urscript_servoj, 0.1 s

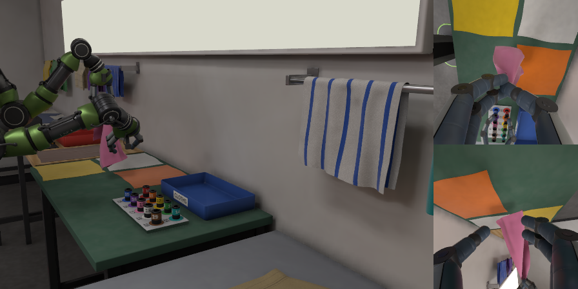R joints 12 -4 115 37 -67 -165, 519 -148 171, 12 70 -71, -98 17 0, 46, tips 0 -32 145, 12 31 147, -12 31 146. L joints -22 18 123 -14 -103 -166, 518 73 292, -1 0 -100, 100 0 -1, 0, tips 0 0 141, 12 -5 143, -12 0 146. Torso joints 717. Base. Camera 41 -1515 487, 53 82 -21, 84 -54 0
servoj([0.2027, -0.0650, 2.0035, 0.6531, -1.1678, -2.8828]) # right
rq_move(162) # right
set_thumb([0.000, -0.032, 0.145]) # right
set_index([0.012, 0.031, 0.147]) # right
set_middle([-0.012, 0.031, 0.146]) # right
servoj([-0.3822, 0.3098, 2.1548, -0.2466, -1.8003, -2.9003]) # left
rq_move(255) # left
set_thumb([0.000, 0.000, 0.141]) # left
set_index([0.012, -0.005, 0.143]) # left
set_middle([-0.012, 0.000, 0.146]) # left
set_torso([0.717])
set_base([0.000, 0.000, 0.0000])

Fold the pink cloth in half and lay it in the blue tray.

servoj([0.1942, -0.0628, 2.0127, 0.6227, -1.1830, -2.8878]) # right
rq_move(191) # right
set_thumb([0.000, -0.026, 0.144]) # right
set_index([0.012, 0.025, 0.146]) # right
set_middle([-0.012, 0.027, 0.146]) # right
servoj([-0.4109, 0.2957, 2.1688, -0.2649, -1.8046, -2.8823]) # left
set_thumb([0.000, -0.014, 0.133]) # left
set_index([0.012, 0.004, 0.139]) # left
set_middle([-0.012, 0.019, 0.135]) # left
